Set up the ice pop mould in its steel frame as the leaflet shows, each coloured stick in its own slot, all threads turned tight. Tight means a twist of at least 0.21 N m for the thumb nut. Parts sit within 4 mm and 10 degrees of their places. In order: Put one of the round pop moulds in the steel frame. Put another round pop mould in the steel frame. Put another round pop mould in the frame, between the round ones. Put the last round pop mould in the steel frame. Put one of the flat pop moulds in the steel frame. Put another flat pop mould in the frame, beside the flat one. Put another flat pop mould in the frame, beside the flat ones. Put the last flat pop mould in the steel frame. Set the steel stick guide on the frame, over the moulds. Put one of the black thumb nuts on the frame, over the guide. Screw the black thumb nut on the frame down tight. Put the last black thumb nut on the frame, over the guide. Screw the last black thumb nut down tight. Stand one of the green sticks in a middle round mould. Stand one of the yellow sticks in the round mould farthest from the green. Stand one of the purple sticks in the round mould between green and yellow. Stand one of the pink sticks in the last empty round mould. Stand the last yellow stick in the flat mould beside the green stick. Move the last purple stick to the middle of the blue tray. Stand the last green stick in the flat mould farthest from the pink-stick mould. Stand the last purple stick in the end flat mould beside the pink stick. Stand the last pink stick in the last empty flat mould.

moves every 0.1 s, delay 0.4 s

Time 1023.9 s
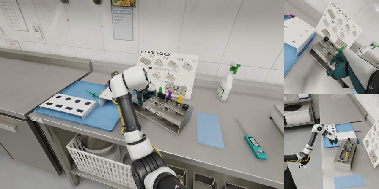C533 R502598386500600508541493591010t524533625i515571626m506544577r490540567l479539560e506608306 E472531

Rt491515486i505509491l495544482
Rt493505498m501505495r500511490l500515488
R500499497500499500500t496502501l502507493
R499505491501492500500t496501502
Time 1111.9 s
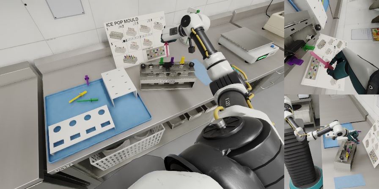C552 R534608432498572569400500498005t515532624i516560626m507544566r490541559l479541554e569586323 E465552

hold
hold
hold
R499502490
R500505482499500500500
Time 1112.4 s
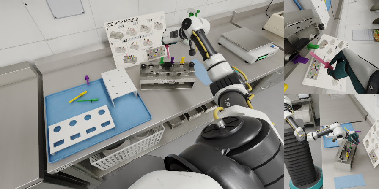C552 R534610432498572570400500497005t515532624i516560626m507544568r490541560l478541554e570586323 E465552

R501500478495500500500
R501491478491500500500
R500485480487500500500
R499483481484500499500
R499482481483500499500t502506499
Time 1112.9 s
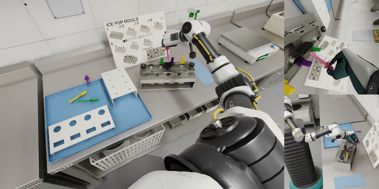C552 R534611426498574568400500497005t515532624i516560626m507544568r490541560l478541554e576585320 E465552

R500484479482500499500
R501487478482500500500
R500491477483500500500
R500494476483500499500t501506498i501494498
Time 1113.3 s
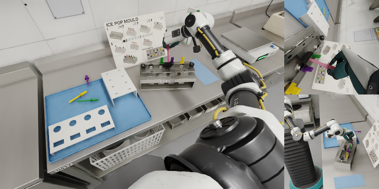C552 R534607419499585553400500497004t515533624i516560626m507544568r490541560l478541554e577582321 E465552

R500496477483500499500
R500499479484500499500
R500500484486500500500t500505499i500495499
R500498496490500500500
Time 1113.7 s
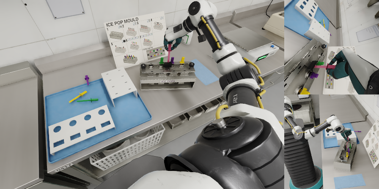C552 R535603408499596528400500497004t516533625i516560626m507544568r490541560l478541554e575579324 E465552

R497495508494500500500
R484495515496500499500
R470497518497500499500
R456499518497500499500
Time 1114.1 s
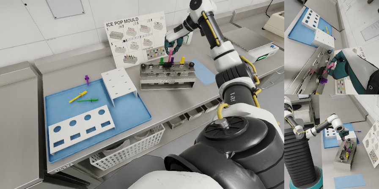C552 R535603402499600508400499497004t516533624i515560626m507544568r490541560l478541554e570579327 E465552

R451500517498500499500
R457500513499500499500t501506498i501494498
R469499508499500499500i501493498
R485498503m500500499
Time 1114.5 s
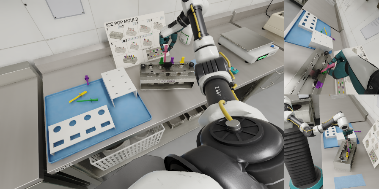C552 R524603409499600502400499498004t515533625i515560626m507544568r490541560l478541554e549577336 E465552

Rt500505498i501494498r500500499l500500499
Rt500504499i501495499
Rt500505499m500500501r499500500l501500500
hold
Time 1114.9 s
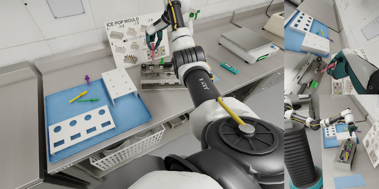C552 R512603414500600499400500497004t516533624i516560626m507544567r490541560l478541554e535570340 E465552

Rr500500501
hold
hold
hold
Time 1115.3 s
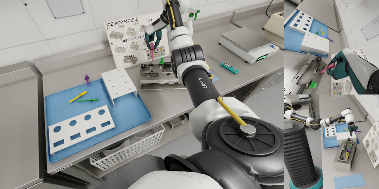C552 R512603414500600500400500498005t516533624i516560626m507544568r490541560l479541554e534570340 E465552

hold
hold
R500498497
R500498496
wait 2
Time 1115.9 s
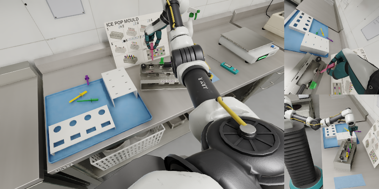C552 R512603414500600500400500498004t516533624i516560626m507544568r490541560l479541554e534571340 E465552

hold
R499504495500500503500
R497509494500500505500
R499508495
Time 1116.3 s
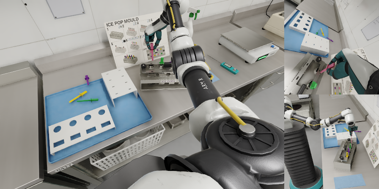C552 R512603414500600500400500498004t516533624i516560626m507544568r490541560l479541554e534571340 E465552

hold
R499498497
hold
hold
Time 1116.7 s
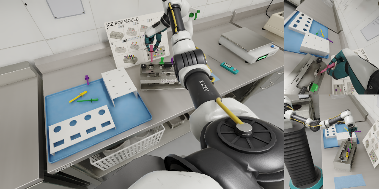C552 R511606413496600500400496498004t516533624i516560626m507544568r490541560l479541554e537574339 E465552

hold
hold
R500501498500500501500
R500505498
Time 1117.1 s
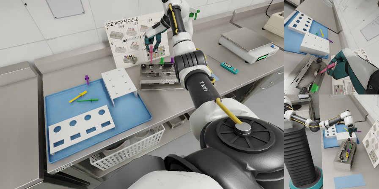C552 R511606413496600500400496498004t516533624i516560626m507544568r490541560l479541554e537575339 E465552

R500507498500500501500
R500505498
R499502498
hold
R500498497
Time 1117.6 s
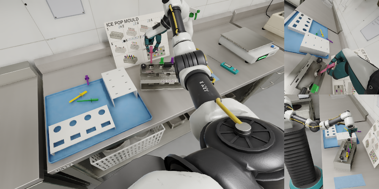C552 R511608413495600500400495497004t516533624i516560626m507544568r490541560l479541554e537575339 E465552

hold
R500498497
hold
hold
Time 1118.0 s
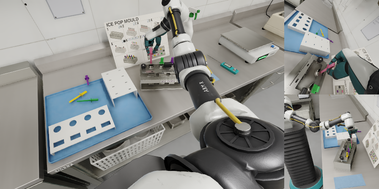C552 R511610413494600500400494497004t516533624i516560626m507544568r490541560l479541554e537575339 E465552

hold
R500507498501500501500
R501515498
R503522498501500501500
R502522499501500502500
R501522499501500502500
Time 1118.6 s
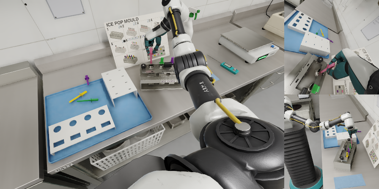C552 R511610413494600500400494497004t516533624i516560626m507544568r490541560l479541554e537576338 E465552

R501520498
R501516498501500501500
R501510498t501504499i500496499
R500504497t500501500i500499500
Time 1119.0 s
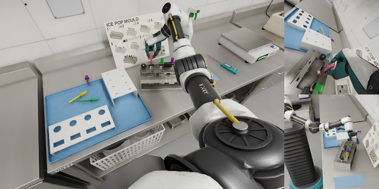C552 R512620413492600501400492497004t516533624i516560626m507544568r490541560l479541554e538578338 E465552

R500500497501500500500t500499500i500501500
Rt500497500i500503500
Rt500495500i500505500
Rt499493500i499508499m500500502r500500502l500500502
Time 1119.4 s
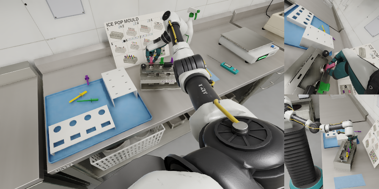C552 R512627414491600502400491497005t516533624i516560626m507544568r490541560l479541554e537578338 E465552

Rt499497500i499505499m500499503r500498503l500498503
Ri500502499m500500505r500498503
Rt500501500i500499500m500499503r500499503l500499503
Rm500500502
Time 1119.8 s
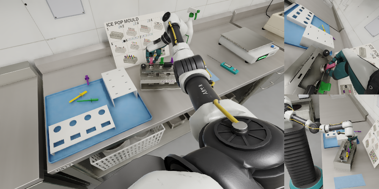C552 R512627414491600502400491497011t516529625i516564627m507544568r490541560l479541554e537579337 E465552

Rm499500502
Rr500501501
Rl500500501
R500496497
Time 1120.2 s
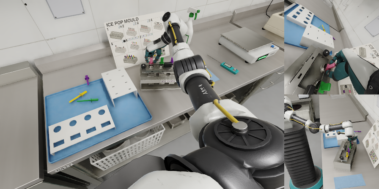C552 R512627414491600502400491497013t515527625i515567626m506543574r490540565l479539559e537579337 E465552

R500488497501500501500
R499479499503498502500t500498500i500502500
R492475504509495507500
R480477507513494511500
R465488499507501508500
R450498488498509502500
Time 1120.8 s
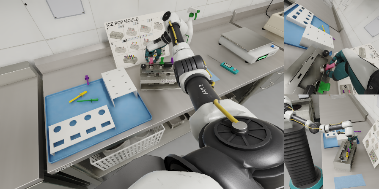C552 R512624414490599503401490497013t515527625i515567626m506543574r490541566l478539560e539579337 E465552

R442505481492514499500
R442506480491516498500
R443507479490516498500
R444508479489516497500
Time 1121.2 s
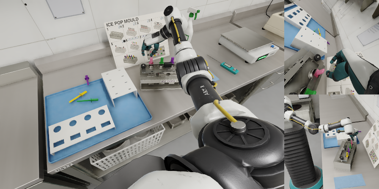C552 R501618416479597514402480493016t515525625i515569626m506543574r490541566l478539560e538585334 E465552

R445508480489516497500
R445507480490516497500
R445509479491515498500
R445513479491513499500
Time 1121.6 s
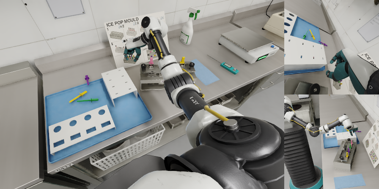C552 R477621408485599504403484518016t515525625i515569626m506543575r490541566l478539560e525595329 E465552

R448519478491511500500
R451522478491509501500
R452524477492508502500
R452525477493508503500
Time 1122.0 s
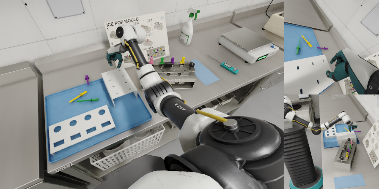C552 R454626400487599492409492541016t515525625i515569626m506543575r490541566l478539560e507598323 E465552

R454525477493508503500
R456524478493507502500
R463520482494505502500
R474513487496504502500
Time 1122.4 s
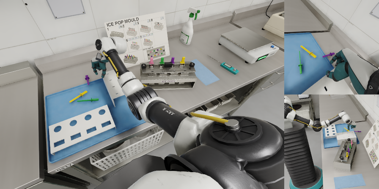C552 R433636391484597480416497553016t515525625i515569626m506543575r490541566l478539560e495598316 E465552

R487506493
hold
hold
hold
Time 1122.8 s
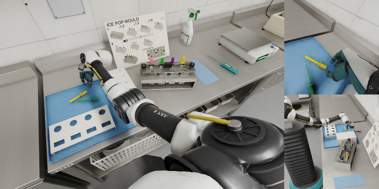C552 R417646383479594472421500561016t515525625i515569626m506543575r490541566l478539560e486593314 E465552

R500498498
hold
hold
hold
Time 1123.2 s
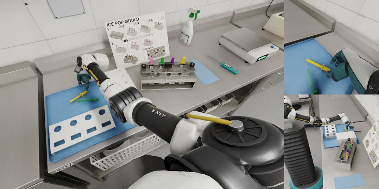C552 R414647382478593472421500562016t515525625i515569626m506543575r490541566l478539560e485593314 E465552

hold
hold
R500498499
R500498500
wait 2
R500498498
R500500498
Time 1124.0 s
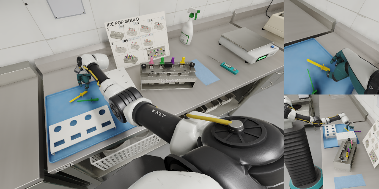C552 R414647382478593472421500562016t515525625i515569626m506543575r490541566l478539560e485593314 E465552

R499507496
R497514495
R495518494
R495517494
R497513494
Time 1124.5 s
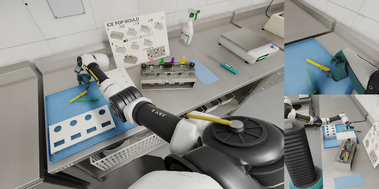C552 R414648382478593472421500562016t515525625i515569626m506543575r490541566l478539560e485592314 E465552

R498509494501501499500
hold
R500502496500500500500
hold
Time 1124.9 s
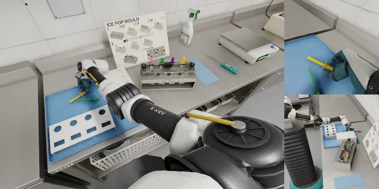C552 R412656380478593472421500562016t515525625i515569626m506543575r490541566l478539560e484589315 E465552

Rt501505500i500494500
Rt500505500
Ri500493500
Rt499505500i500493500
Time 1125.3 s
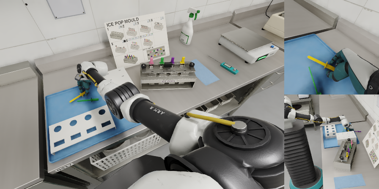C552 R412657381478594473422500562016t515525624i515569626m506543575r490541566l478539560e483588316 E465552

Rt499505500i500493500
Rt500505500i501492500
Ri501493499
Rt500506498i501493497m500500499l501500499
